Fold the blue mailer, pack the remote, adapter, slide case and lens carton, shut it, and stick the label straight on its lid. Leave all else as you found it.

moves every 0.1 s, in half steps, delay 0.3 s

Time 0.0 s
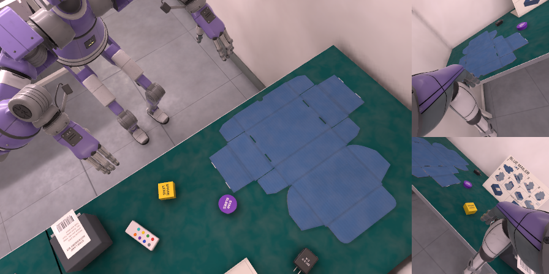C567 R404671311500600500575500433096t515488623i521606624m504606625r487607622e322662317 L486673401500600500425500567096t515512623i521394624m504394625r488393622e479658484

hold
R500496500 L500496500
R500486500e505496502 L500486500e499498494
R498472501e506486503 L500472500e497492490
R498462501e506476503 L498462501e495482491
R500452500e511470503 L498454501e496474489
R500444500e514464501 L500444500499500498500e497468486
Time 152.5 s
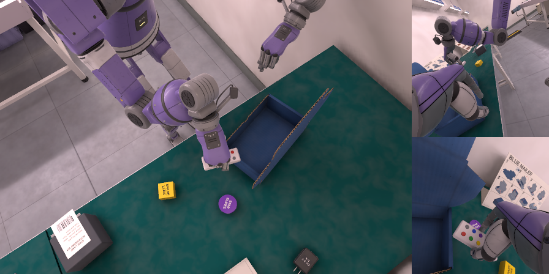C567 R494673306499600501527501404022t515521624i515570625m507545563r490543556e434674347 L529676382483597481565526571010t515471624i515435625m507457574r490460566e539626477

R601520563502464499500e526464469
R587518554502468499500e525458468
R572514543503474496500e521462472
R551512529503480496500e518474483
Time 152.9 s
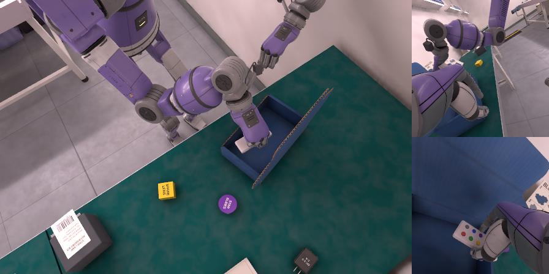C567 R518677322499600500554501416022t515521624i515570625m507545563r490543556e442669347 L529676382483597481565526571010t515471624i515435625m507457574r490460566e539626477

R527506515e510488494
R509502504
hold
hold
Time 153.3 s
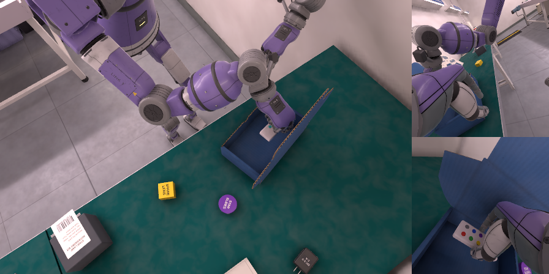C567 R534680332499600500570501429022t515521624i515570625m507545563r490543556e448661342 L529676382483597481565526571010t515471624i515435625m507457574r490460566e539626477

hold
hold
R499532498
R499564498
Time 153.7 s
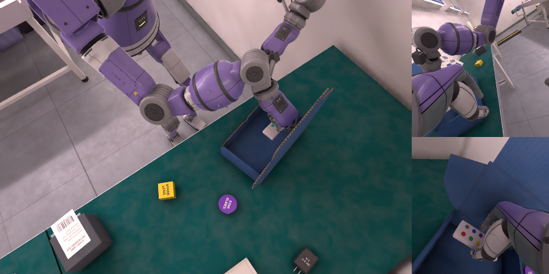C567 R536680332499600501571501430022t515521624i515570625m507545563r490543556e449660342 L529676382483597481565526571010t515471624i515435625m507457574r490460566e539626477

R498582501
R500580500
R499564498
R498548501t501513498i502487497
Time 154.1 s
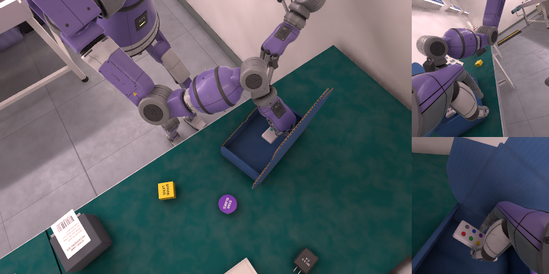C567 R536689332499600501571501430022t515521624i515570625m507545563r490543556e447663343 L529676382483597481565526571010t515471624i515435625m507457574r490460566e539626477

R498526501t500504499i500496499
R500510500t500499500i500501500
Rt500499500i500501500
R500500500t500499500i500502500
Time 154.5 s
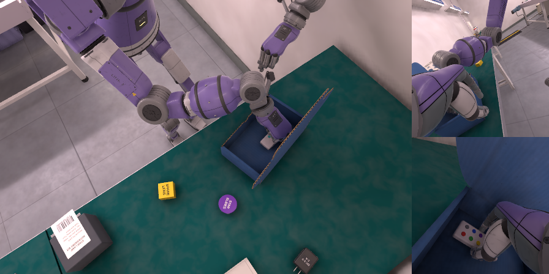C567 R535702332499600501571501429022t515520624i515570625m507545563r490543556e444667346 L529676382483597481565526571010t515471624i515435625m507457574r490460566e539626477

Rt500498500i500503500
Rt500495500i500507500m500500502r500499501
Rt500495500i500508500m500499506r500499505
Rt500498500i500507500m500498507r500497506
Ri500502500m500499507r500498507
Ri500499500m500500505r500499505
